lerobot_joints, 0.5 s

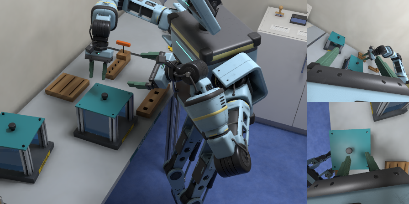R joints 115 51 -98 117 97 -71 10, 428 -169 275, 20 25 -95, 83 -55 3, 44. L joints 72 59 -13 131 93 -69 -137, 377 196 530, 61 -74 -29, -63 -68 39, 110. Torso joints 514. Base. Camera 792 1301 1325, -31 -72 -62, -93 37 3
{"right_j1.pos": 115.1, "right_j2.pos": 50.5, "right_j3.pos": -98.5, "right_j4.pos": 117.1, "right_j5.pos": 96.8, "right_j6.pos": -71.0, "right_j7.pos": 9.8, "right_grip.pos": 40, "left_j1.pos": 71.8, "left_j2.pos": 58.7, "left_j3.pos": -13.4, "left_j4.pos": 131.2, "left_j5.pos": 93.2, "left_j6.pos": -69.0, "left_j7.pos": -137.2, "left_grip.pos": 100, "t1.pos": 514.4, "forward.pos": 0.0, "left.pos": 0.0, "turn_left.pos": 0.0}

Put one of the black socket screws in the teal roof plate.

{"right_j1.pos": 113.0, "right_j2.pos": 56.1, "right_j3.pos": -99.1, "right_j4.pos": 100.5, "right_j5.pos": 102.9, "right_j6.pos": -81.2, "right_j7.pos": -41.1, "right_grip.pos": 22, "left_j1.pos": 71.5, "left_j2.pos": 58.6, "left_j3.pos": -13.6, "left_j4.pos": 131.1, "left_j5.pos": 93.1, "left_j6.pos": -68.9, "left_j7.pos": -137.3, "left_grip.pos": 100, "t1.pos": 515.2, "forward.pos": -0.1, "left.pos": 0.1, "turn_left.pos": 0.0}
